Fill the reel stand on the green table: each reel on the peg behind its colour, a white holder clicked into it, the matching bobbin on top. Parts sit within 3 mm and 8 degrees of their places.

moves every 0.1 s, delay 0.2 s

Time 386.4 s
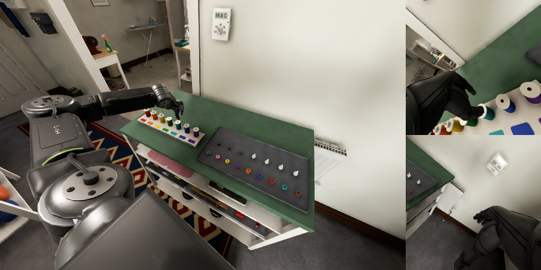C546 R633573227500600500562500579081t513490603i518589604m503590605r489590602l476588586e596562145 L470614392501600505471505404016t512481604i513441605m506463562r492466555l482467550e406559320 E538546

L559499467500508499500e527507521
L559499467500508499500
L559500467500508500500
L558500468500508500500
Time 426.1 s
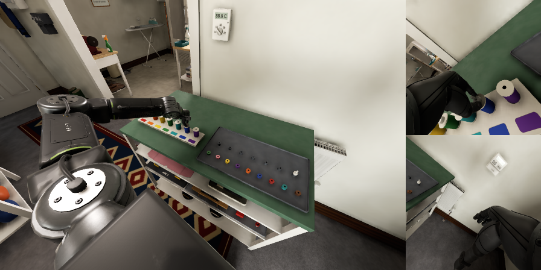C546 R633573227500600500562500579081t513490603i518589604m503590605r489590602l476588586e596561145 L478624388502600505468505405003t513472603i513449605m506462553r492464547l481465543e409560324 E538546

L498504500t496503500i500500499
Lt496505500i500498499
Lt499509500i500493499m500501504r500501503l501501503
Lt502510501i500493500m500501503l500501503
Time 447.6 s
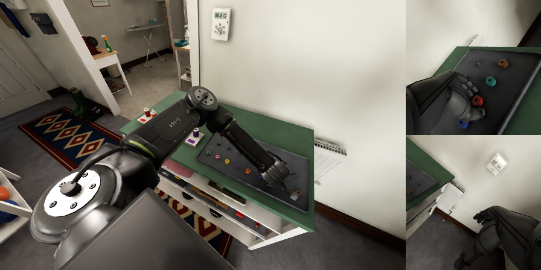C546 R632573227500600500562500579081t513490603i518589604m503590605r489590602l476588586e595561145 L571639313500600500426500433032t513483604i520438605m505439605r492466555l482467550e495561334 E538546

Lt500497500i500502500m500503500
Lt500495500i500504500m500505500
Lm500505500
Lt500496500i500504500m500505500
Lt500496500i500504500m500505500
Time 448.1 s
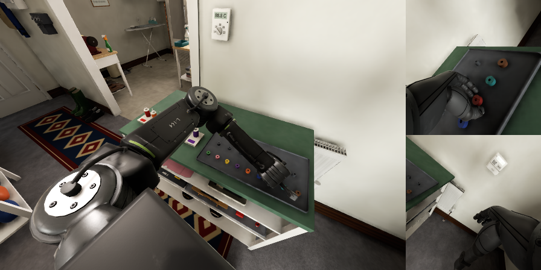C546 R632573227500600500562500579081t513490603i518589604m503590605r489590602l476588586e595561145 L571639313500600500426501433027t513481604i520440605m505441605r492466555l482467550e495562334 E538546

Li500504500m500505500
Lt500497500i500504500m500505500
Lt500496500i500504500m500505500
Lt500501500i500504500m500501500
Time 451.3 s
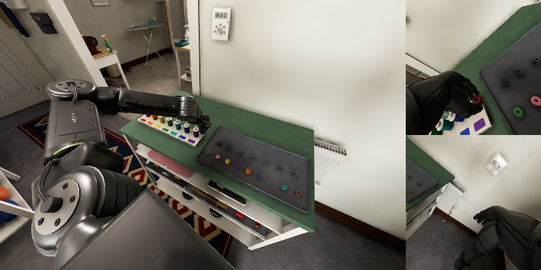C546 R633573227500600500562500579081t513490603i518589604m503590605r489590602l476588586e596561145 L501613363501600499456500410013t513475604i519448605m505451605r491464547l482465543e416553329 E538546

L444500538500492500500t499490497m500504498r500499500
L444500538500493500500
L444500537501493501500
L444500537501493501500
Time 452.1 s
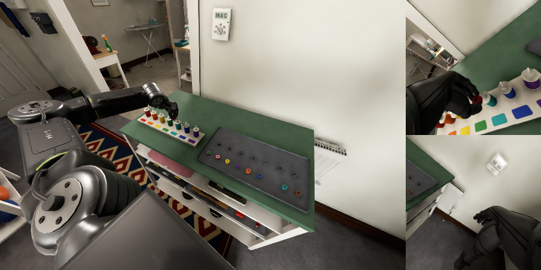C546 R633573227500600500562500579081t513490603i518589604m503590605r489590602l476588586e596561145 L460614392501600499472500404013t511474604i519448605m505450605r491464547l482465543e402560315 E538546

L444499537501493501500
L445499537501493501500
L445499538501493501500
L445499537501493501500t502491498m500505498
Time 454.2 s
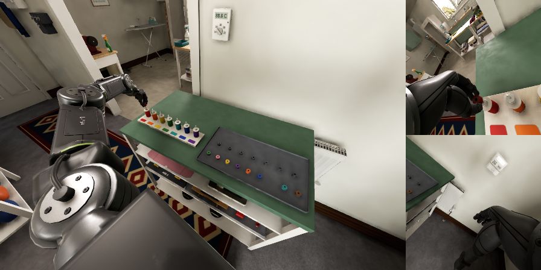C546 R633573227500600500562500579081t513490603i518589604m503590605r489590602l476588586e596562145 L413617424500600500493500400013t512475604i519448605m505450605r491464547l482465543e417558329 E538546

L499502500
L499505500
L500507499
L500510499
L500513498
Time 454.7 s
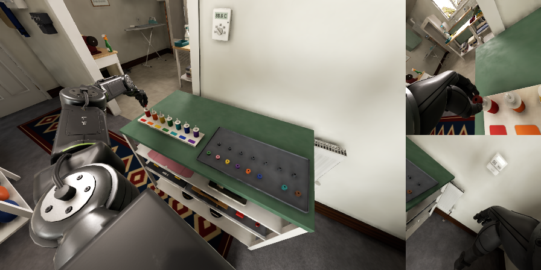C546 R633573227500600500562500579081t513490603i518589604m503590605r489590602l476588586e596562145 L413618425500600500493500400013t512475604i519448605m505451605r491464547l482465543e418558330 E538546

L499515499
L499513500
Lt501494498i500502500m500503499
Li500502500
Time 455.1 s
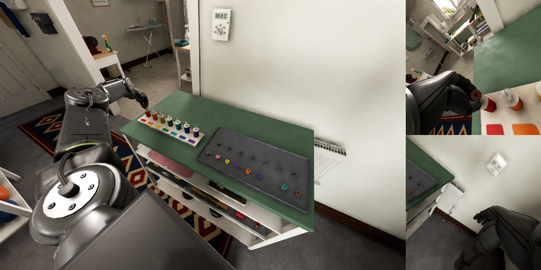C546 R633573227500600500562500579081t513490603i518589604m503590605r489590602l476588586e596562145 L413622425500600500493500400002t513468603i519451604m505454604r491464547l482465543e419560330 E538546

L500501498
Lm500501500
Lt500497499
hold
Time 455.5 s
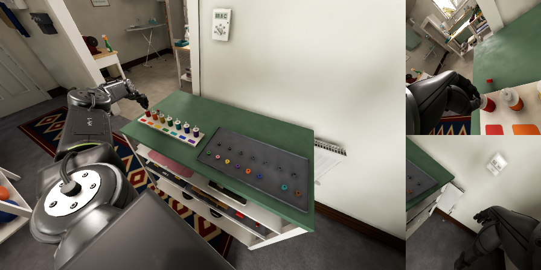C546 R633573227500600500562500579081t513490603i518589604m503590605r489590602l476588586e596562145 L413623425500600500493500400000t514466602i519452604m505456603r491464547l482465543e419561331 E538546

Lt500496499i500502499
Lm500500501
hold
Li500503500
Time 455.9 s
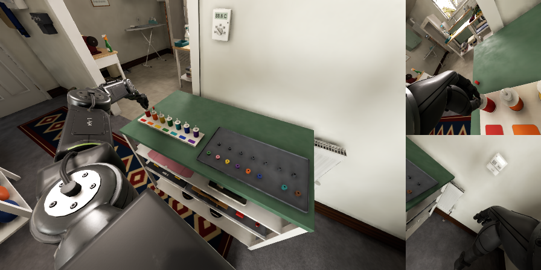C546 R633573227500600500562500579081t513490603i518589604m503590605r489590602l476588586e596562145 L413623425500600500493500400000t513466602i519452604m505457603r491464547l482465543e419561331 E538546

hold
hold
Lm500501500
Lt500499500i500501500m500501500
Lt500501500i500499500m500499500
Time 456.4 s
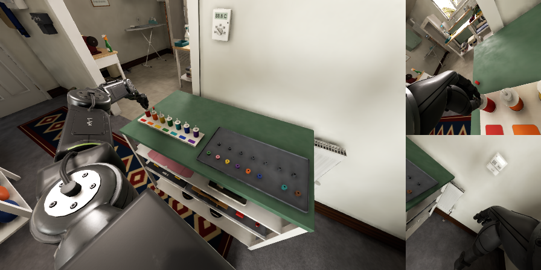C546 R633573227500600500562500579081t513490603i518589604m503590605r489590602l476588586e596562145 L413622425500600500493500400000t513466603i519453605m505457603r491464547l482465543e419561331 E538546

Lt500501500i500498500m500498500
Lt500502500i500497500m500497500
Lt500503500i500496500m500496501
Lt500507500i500493500m500491501r500500501l500500501
Lt500516501i500485500m500480502r500502503l501502502
Lt500514502i500485501m500476503r501503504l500501502
Li500492501m501476503r500501504l501501504
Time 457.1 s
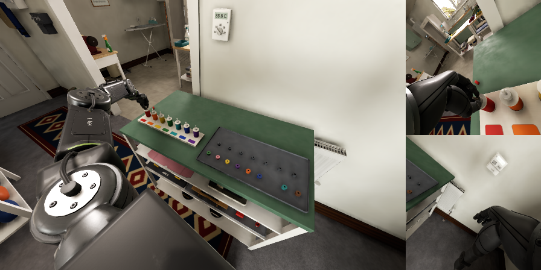C546 R633573227500600500562500579081t513490603i518589604m503590605r489590602l476588586e596562145 L413623425500600500493500400008t513471603i519447604m505454602r491464548l481465543e419561331 E538546

L500499499m501493501r500500503l500500503
Lm500503500r500500503
Lm500506500r500501503l500500501
Li501500500m500504500l500500501
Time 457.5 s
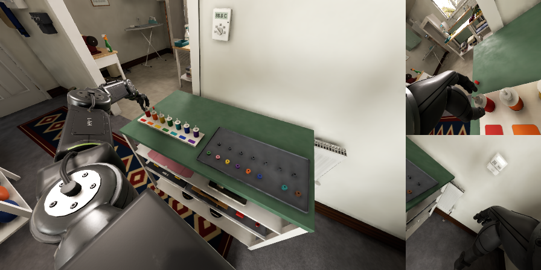C546 R633573227500600500562500579081t513490603i518589604m503590605r489590602l476588586e596562145 L413623425500600500493500400037t513484605i519437605m505431605r492466552l482466547e419561330 E538546

L500497499t500501500r500500502l500500501
L500489498l500500501
L500479498
L500472497
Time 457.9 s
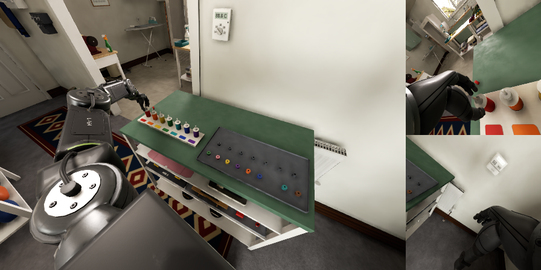C546 R633573227500600500562500579081t513490603i518589604m503590605r489590602l476588586e596562145 L413623425500600500493500400035t513484605i520437605m505436605r492466555l482466548e419561330 E538546

L500471497l501501501
L501479498
hold
hold
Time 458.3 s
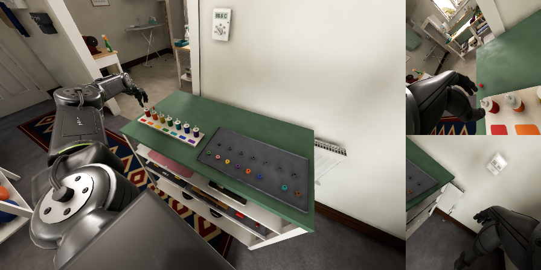C546 R633573227500600500562500579081t513490603i518589604m503590605r489590602l476588586e596562145 L413615424500600500493500400035t513485605i520437605m505437605r492466556l482467549e416558328 E538546

L500499499
hold
hold
B500507500
B499520500
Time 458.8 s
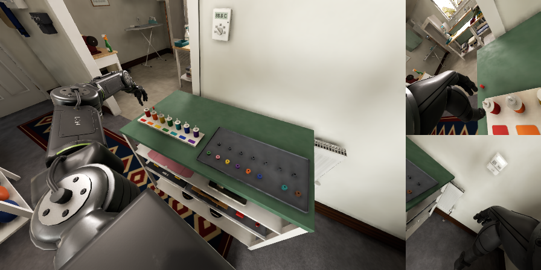C546 R633573227500600500562500579081t513490603i518589604m503590605r489590602l476588586e596562145 L413613424500600500493500400035t513485605i520437605m505437605r492466556l482467550e415557328 E538546

B498535500
B498546501
B498553501
B498554501
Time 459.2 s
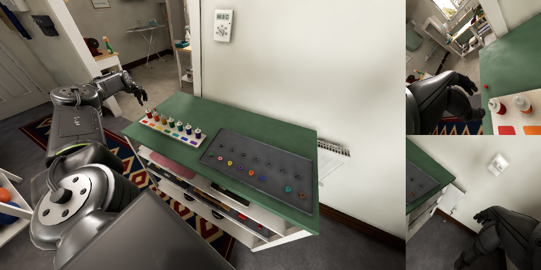C546 R632574227499600500562500579081t513490603i518589604m503590605r489590602l476588586e594562146 L412611425500600500493500400035t513485605i520437605m505437605r492466556l482467550e413557329 E538546

B497550500
B498541501
B499527501
B500512500
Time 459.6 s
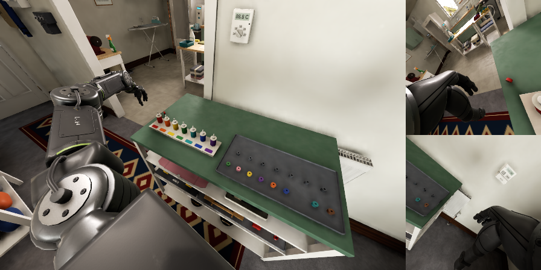C546 R633573227500600500562500579081t513490603i518589604m503590605r489590602l476588586e597562144 L413613424501600500493500400035t513485605i520437605m505437605r492466556l482467550e416557327 E538546

hold
hold
hold
hold
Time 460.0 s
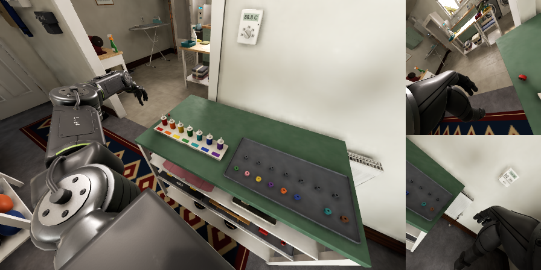C546 R634573226500600500562500579081t513490603i518589604m503590605r489590602l476588586e598562143 L414613424501600500492500400035t513485605i520437605m505437605r492466556l482467550e417557327 E538546

hold
hold
hold
hold
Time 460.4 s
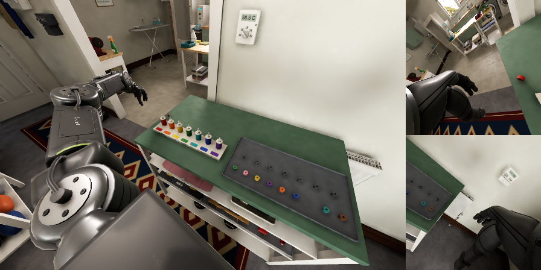C546 R633573227500600500562500579081t513490603i518589604m503590605r489590602l476588586e596562145 L413613424500600500493500400035t513485605i520437605m505437605r492466556l482467550e416557328 E538546

hold
hold
hold
Li500499500m500501500
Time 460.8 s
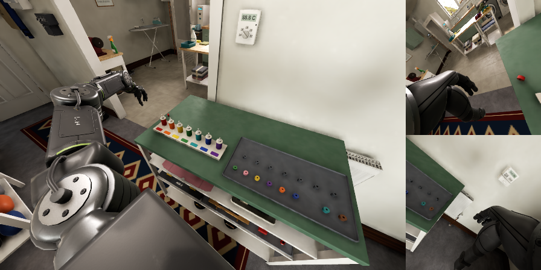C546 R633573227500600500562500579081t513490603i518589604m503590605r489590602l476588586e596562145 L413612424500600500493500400035t513485605i520437605m505437605r492466556l482467550e415557328 E538546

Lt499506501i498492501m499508497
Lt500515501i496483501m499521483
Lt500522499i496478499m500526466
Lt500520498i495482497m500518466
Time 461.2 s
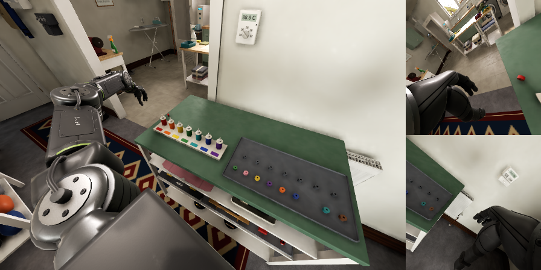C546 R633573227500600500562500579081t513490603i518589604m503590605r489590602l476588586e596562145 L413613424500600500493500400036t513486605i520435606m505439604r492466556l482467550e415557328 E538546

Li496490497
Lm501500489
Lm500500494
hold
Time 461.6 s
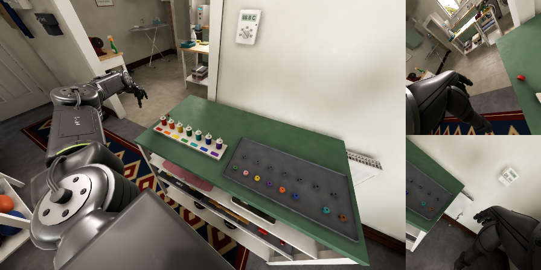C546 R633573227500600500562500579081t513490603i518589604m503590605r489590602l476588586e596562145 L413613424500600500493500400058t512509604i514412604m505464568r492466556l482467550e415557328 E538546

hold
L503500499500499498500t500496501i499511502
L507502500501497496500t500490501i499516502
L511504501501496493500t500487501i500516501
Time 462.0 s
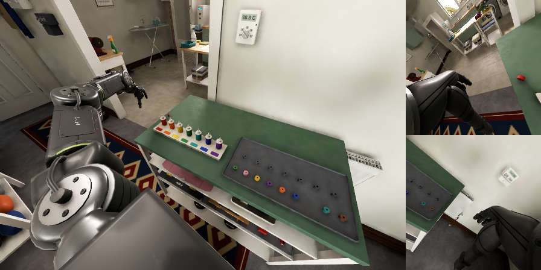C546 R633573227500600500562500579081t513490603i518589604m503590605r489590602l476588586e596562145 L413613424500600500493500400060t512510603i513411604m505464562r492466556l482467550e415557328 E538546

L514506502502495491500t500487500i500512500
L517507502502493488500t500489500i500511500
L521509502502492486500t500488500i500505500
L524511503502491484500t500495500i500505500
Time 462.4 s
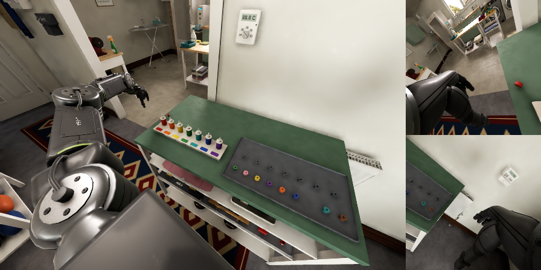C546 R633573227500600500562500579081t513490603i518589604m503590605r489590602l476588586e596562145 L416614425507600501497501400038t513497605i513428605m505464562r492466556l482467550e416557328 E538546

L526512504503490483500t500497500i500503500
L527513504503489482500t500498500
L528514503503489481500t500497500
L528515503503489481500t500498500i500503500
